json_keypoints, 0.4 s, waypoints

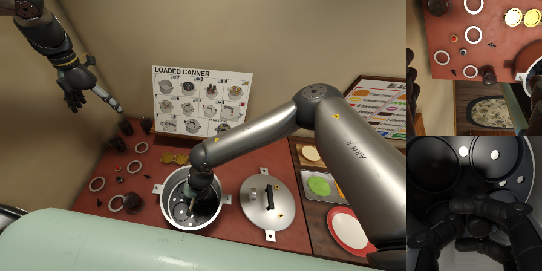R 311 82 911, 0 14 -99, 3 99 14, 6, tips 0 -11 146, 23 -14 128, 0 13 143, -23 -15 123. L 461 426 1223, 0 0 -100, 0 -100 0, 126, tips 0 76 145, 23 -74 147, 0 -74 147, -23 -74 147. Base. Camera 128 15 1587, 59 9 -80, 16 -99 0
{"right": {"points": [310.9, 66.1, 1029.4, 310.9, 69.6, 908.8, 311.6, 95.2, 912.3], "thumb": [0.0, -10.6, 145.8], "index": [23.0, -13.6, 127.8], "middle": [0.0, 12.8, 143.4], "ring": [-23.0, -15.1, 122.6]}, "left": {"points": [461.0, 425.8, 1343.4, 460.8, 352.5, 1223.6, 460.8, 498.6, 1223.3], "thumb": [0.0, 75.7, 144.9], "index": [23.0, -74.1, 146.5], "middle": [0.0, -74.1, 146.5], "ring": [-23.0, -74.1, 146.5]}, "base": [0.0, 0.0, 0.000]}

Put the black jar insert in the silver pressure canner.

{"right": {"points": [310.4, 69.7, 1031.0, 310.3, 76.5, 910.7, 311.3, 96.3, 913.5], "thumb": [0.0, -7.3, 144.7], "index": [22.0, -13.6, 127.9], "middle": [1.0, 7.0, 140.9], "ring": [-23.0, -15.1, 122.5]}, "left": {"points": [460.7, 426.2, 1343.3, 460.6, 353.0, 1223.4, 460.6, 499.1, 1223.2]}, "base": [-0.3, 0.0, 0.000]}
